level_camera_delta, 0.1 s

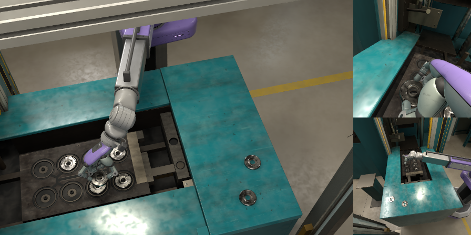R -240 1284 649, 13 89 -44, -98 3 -22, 24, tips 18 16 109, 16 78 106, 7 33 72, -8 29 66, -17 31 58. Base. Camera 1475, 1 82 57, 100 -1 0

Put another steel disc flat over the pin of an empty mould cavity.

R447508495500506501485t501521492i504479491m500500499r500500497l501500499 B500500500
